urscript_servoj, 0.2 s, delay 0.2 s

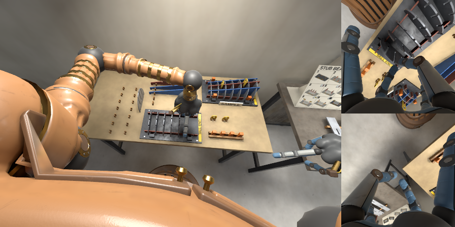R joints 106 84 -101 134 78 -86 15, 378 -517 246, 0 0 -100, 97 23 0, 14, tips 0 -17 179, 144 0 159, 0 17 179, -143 0 160. L joints 36 72 -105 125 67 -88 12, 480 41 164, 0 -1 -100, -19 98 -1, 11, tips 0 15 178, 129 0 171, 0 -15 178, -126 0 171. Torso joints 482. Base. Head 17 62. Camera 97 15 867, 45 14 -88, 29 -96 0
servoj([1.8561, 1.4724, -1.7629, 2.3443, 1.3651, -1.4995, 0.2678]) # right
rq_move(236) # right
set_thumb([0.000, -0.017, 0.179]) # right
set_index([0.144, 0.000, 0.159]) # right
set_middle([0.000, 0.017, 0.179]) # right
set_ring([-0.143, 0.000, 0.160]) # right
servoj([0.6368, 1.2613, -1.8249, 2.1812, 1.1656, -1.5373, 0.2107]) # left
rq_move(241) # left
set_thumb([0.000, 0.015, 0.178]) # left
set_index([0.129, 0.000, 0.171]) # left
set_middle([0.000, -0.015, 0.178]) # left
set_ring([-0.126, 0.000, 0.171]) # left
set_torso([0.482])
set_base([0.000, 0.000, 0.0000])
set_head([0.2974, 1.0748])

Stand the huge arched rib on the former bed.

servoj([1.8563, 1.4723, -1.7628, 2.3432, 1.3655, -1.4993, 0.2665]) # right
rq_move(235) # right
set_thumb([0.000, -0.018, 0.179]) # right
set_index([0.147, 0.000, 0.156]) # right
set_ring([-0.147, 0.000, 0.156]) # right
servoj([0.8787, 1.3391, -1.8423, 2.2140, 1.2213, -1.4888, 0.0020]) # left
rq_move(238) # left
set_thumb([0.000, 0.016, 0.178]) # left
set_index([0.146, 0.000, 0.157]) # left
set_middle([0.000, -0.016, 0.179]) # left
set_ring([-0.144, 0.000, 0.159]) # left
set_base([0.000, 0.000, -0.0004])
set_head([0.2964, 1.0748])
